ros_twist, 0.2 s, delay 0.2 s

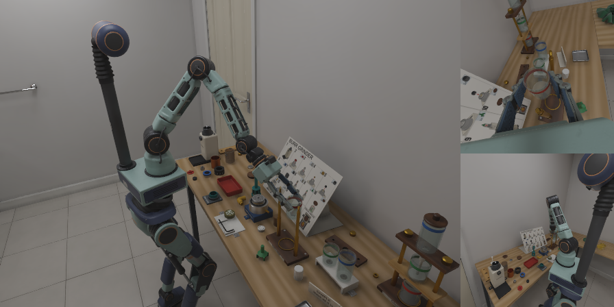R 302 -542 1007, 13 -78 -61, -99 -15 -2, 57. Base. Camera -450 -1165 1737, 53 70 -47, 78 -62 -5

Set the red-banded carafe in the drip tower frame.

twist: {linear: {x: -0.049, y: -0.004, z: -0.200}, angular: {x: 0.03, y: 0.01, z: -0.14}}
gripper: {position: 0.047}
cmd_vel: {linear: {x: 0.000, y: 0.000}, angular: {z: 0.00}}
